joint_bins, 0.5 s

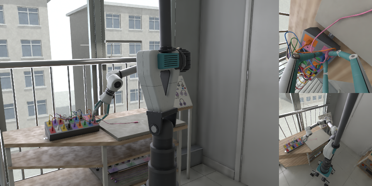R joints 90 42 -105 106 -118 50 87, 583 -44 83, 44 27 -86, -89 25 -38, 23, tips 0 -17 200, 16 9 200, -16 9 200. Torso joints 345. Base. Camera -628 870 533, 65 -74 -18, -75 -66 -1

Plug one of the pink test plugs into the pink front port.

153 97 131 99 191 192 105 38 128 126 128 129 129 128 127 128 128 128 128 128 128
